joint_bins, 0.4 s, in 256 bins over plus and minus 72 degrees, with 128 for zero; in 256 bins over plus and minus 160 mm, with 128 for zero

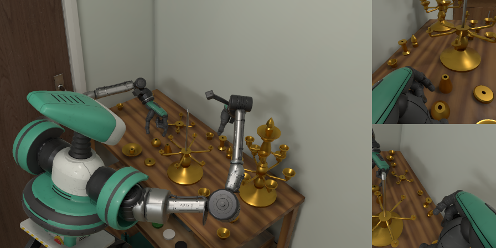R joints 115 67 -63 94 106 -88 15, 517 -270 309, -9 24 -97, 92 40 1, 38, tips 15 11 125, 15 83 125, 6 44 74, -10 40 66, -21 39 60. L joints 96 34 -80 65 126 -77 -30, 572 81 69, -45 -20 -87, -40 92 -1, 36, tips 15 -12 124, 15 -82 125, 6 -43 74, -10 -40 66, -22 -39 59. Torso joints 163. Base. Camera -660 -928 1336, 65 45 -61, 59 -81 4

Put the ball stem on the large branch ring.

128 128 128 128 128 128 128 99 128 128 128 128 128 128 128 128 128 128 128 128 128 128 128 123 127 128 128 126 132 125 96 128 128 128 128 128 128 128 128 128 128 128 128 128 128 128 128 128 128 128
